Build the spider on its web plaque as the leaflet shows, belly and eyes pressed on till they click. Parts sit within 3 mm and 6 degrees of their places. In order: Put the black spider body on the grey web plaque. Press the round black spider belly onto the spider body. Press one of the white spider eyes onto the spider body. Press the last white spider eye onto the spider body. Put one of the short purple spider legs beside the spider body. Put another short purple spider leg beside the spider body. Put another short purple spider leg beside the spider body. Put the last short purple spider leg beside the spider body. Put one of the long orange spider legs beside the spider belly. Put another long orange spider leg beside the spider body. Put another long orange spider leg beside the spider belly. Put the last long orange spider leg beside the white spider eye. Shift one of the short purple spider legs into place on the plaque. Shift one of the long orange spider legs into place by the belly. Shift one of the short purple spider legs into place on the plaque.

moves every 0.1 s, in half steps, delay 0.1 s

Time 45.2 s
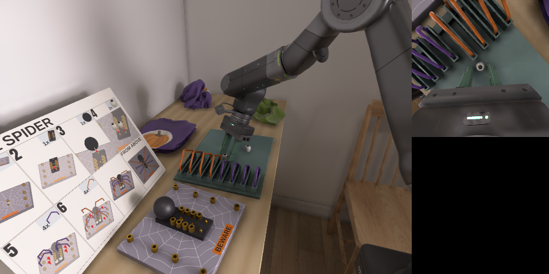C529 R515614413468593481448500585034e566500359

hold
hold
hold
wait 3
R501488497
R501474497
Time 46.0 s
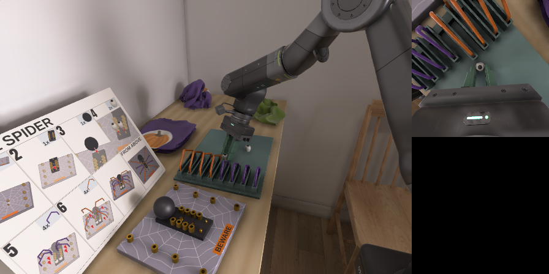C529 R515613413468593481448500585019e566500359

R502448499
R501428497
R499414491504504500500
R497414483512508497500
R492432463526518497500
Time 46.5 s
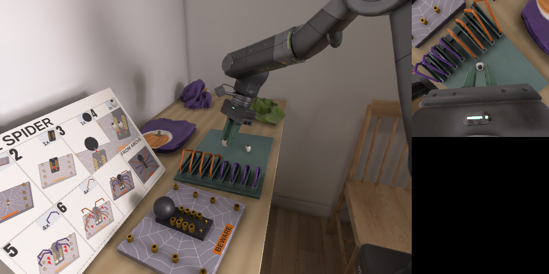C529 R514597412468593484450497586019e570494353

R486456443536528498500
R482476420537536500500
R479490404529542502500
R474496386514544508500
R470498372498544513500
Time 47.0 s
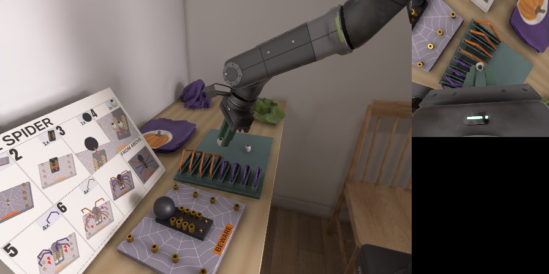C529 R509588389469593522482472594019e580480323

R471500366483544514500
R472502364474544515500
R470502365471542514500
R470504365472542512500
R475512376477540509500
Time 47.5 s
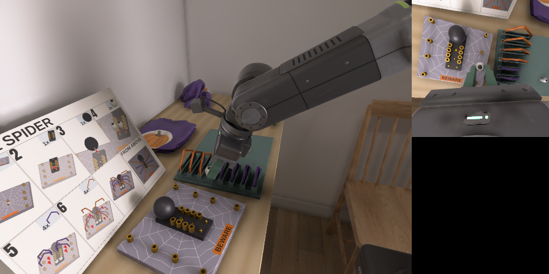C529 R500589353465592517524491597019e585477310

R479522395482534506500
R483542427488526503500
R491560457494516501500
R496562481
R500552496498502501500
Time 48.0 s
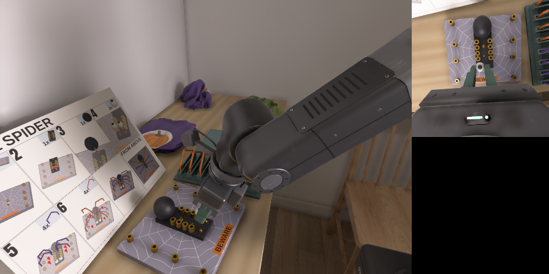C529 R497599335466593516542500591019e579479306

R501534502
R501518502
R503506501
hold
hold
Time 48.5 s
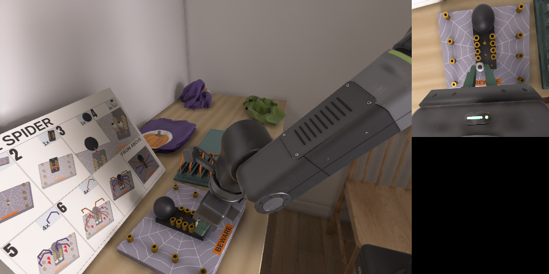C529 R497606335466593516543500590019e572481307

hold
hold
hold
R501500502
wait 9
R501502502
R501504502
R501506502
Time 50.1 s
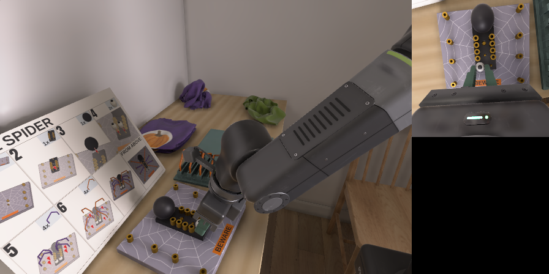C529 R497606335466593516543500590019e572481307

R503508501
R503510501
R500510500
R500508500
R500508500
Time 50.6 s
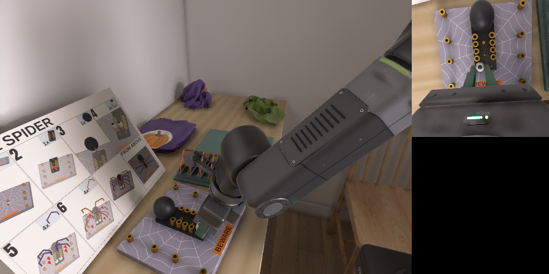C529 R497609335466593516543500590019e569482307

R503508501
R503510501
R503514501
R503516501
R501518502
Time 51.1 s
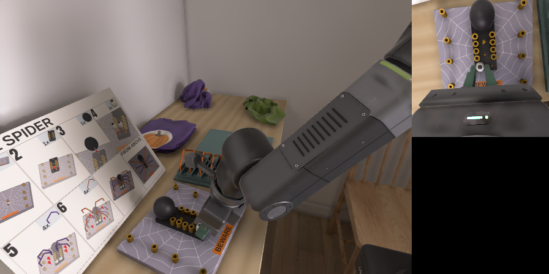C529 R497609335465592516543501590019e569482307

R501522502
R501524502
R498500501500500500500
R500498500501500497500
hold
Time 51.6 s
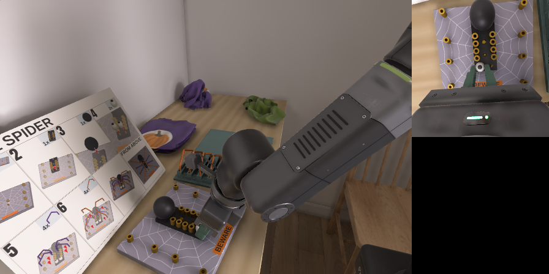C529 R497610335465592516543501590020e569482307

R500500500500500500500
hold
R501498502
R501498502500500500510
R503498501499500498507
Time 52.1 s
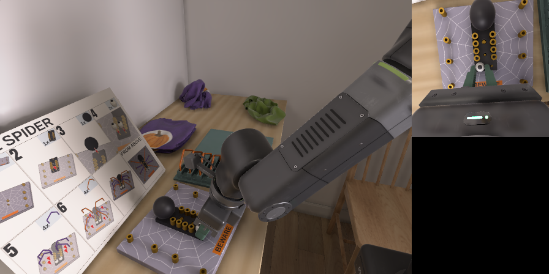C529 R497610335466593516543500590020e569482307

hold
hold
hold
R500494500
R502484499
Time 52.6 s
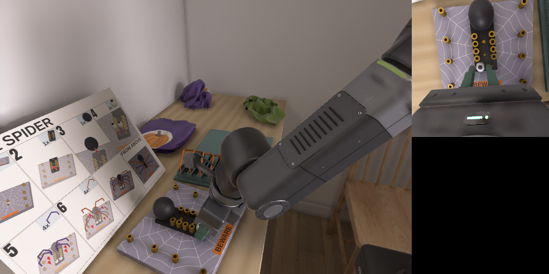C529 R497610335466593516543500590027e569482307

R502466499
R500448500
R502438503500502500500
R505434509
R514444529498504501500
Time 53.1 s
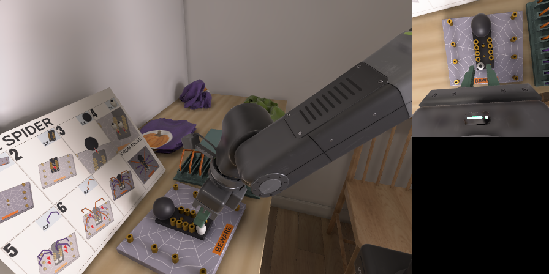C529 R497598336466593516543500590027e578479306

R524456553497510502507
R535474584498516504500
R546488607499520503500
R552496622501522502500
R554498626501524502500
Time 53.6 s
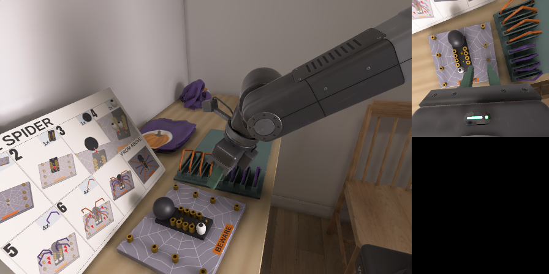C529 R507589360467592519556503583034e588477311

R555502628503524501500
R556502629503524498500
R556500629505526497500
R556500629505526497500
R558502628503526498500
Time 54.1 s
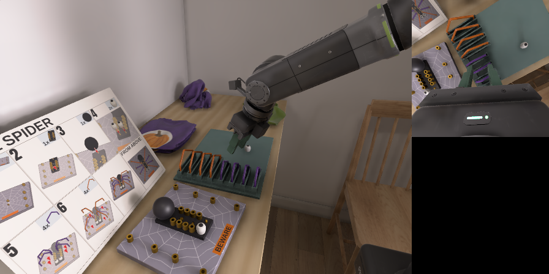C529 R520589391472592527572502570034e586478319

R557502627501524497500
R553510615501522497500
R545522601501520497500
R532540572501514497500
R520558542501508497500
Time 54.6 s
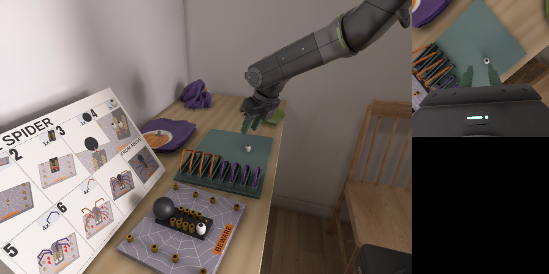C529 R534593422479593531584501554034e581483335

R508562518
R503554505500502500500
R501534497
R501518497
hold
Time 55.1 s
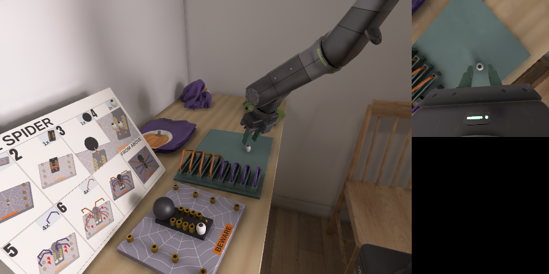C529 R535606426481593531586500552034e575488345

R501500497
hold
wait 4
R500498496
hold
hold
